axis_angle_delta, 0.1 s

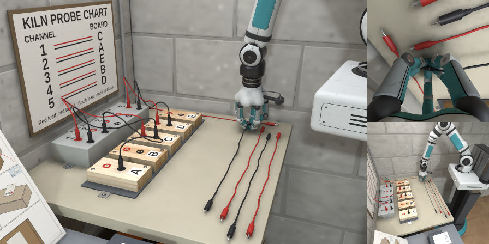R 432 -176 13, 3 -13 -99, 87 49 -4, 6, tips 0 -12 144, 10 -4 143, 6 9 143, -6 9 143, -25 -8 144. Base. Camera 34 858 468, 50 -78 -38, -84 -54 0

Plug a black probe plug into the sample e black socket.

position: -0.2 0.2 -0.3; rotation: 0.92 0.26 0.30 1.7; gripper: 0.0; thumb: 0.0 1.1 -0.6; index: -1.4 0.5 -1.0; middle: -0.9 -1.2 -1.0; ring: 0.9 -1.4 -1.0; little: 1.9 0.6 -0.8
base: 0.0 0.0 0.0
